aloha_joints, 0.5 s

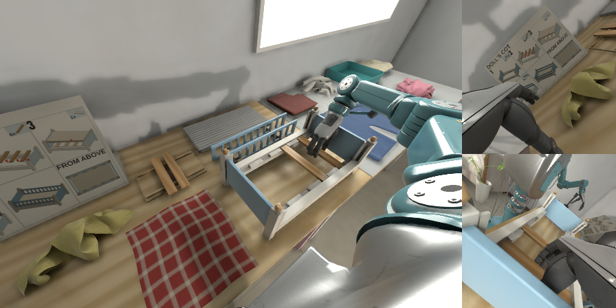R joints 51 76 -48 52 117 -100 -117, 354 -579 838, -8 0 -100, 1 100 0, 38, tips 15 21 124, 21 74 125, 4 73 125. L joints 32 56 -14 130 46 -90 40, 472 311 920, 0 0 -100, -100 0 0, 96, tips 15 12 123, 21 -106 124, 4 -106 125. Torso joints 247. Base. Head -35 46. Camera 158 -47 1303, 57 -40 -72, -58 -81 0
[0.555, 0.984, -0.240, 2.270, 0.798, -1.571, 0.691, 1.00, 0.015, 0.012, 0.123, 0.021, -0.106, 0.124, 0.004, -0.106, 0.125, 0.882, 1.335, -0.831, 0.902, 2.036, -1.746, -2.041, 0.39, 0.015, 0.021, 0.124, 0.021, 0.074, 0.125, 0.004, 0.073, 0.125, 0.247, 0.000, 0.000, 0.000, -0.619, 0.799]

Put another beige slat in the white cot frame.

[0.554, 0.984, -0.240, 2.270, 0.798, -1.570, 0.691, 1.00, 0.015, 0.012, 0.123, 0.021, -0.106, 0.124, 0.004, -0.106, 0.125, 0.896, 1.370, -0.813, 0.953, 2.046, -1.770, -1.997, 0.41, 0.015, 0.020, 0.124, 0.021, 0.073, 0.126, 0.004, 0.074, 0.125, 0.247, 0.000, 0.000, 0.000, -0.620, 0.800]
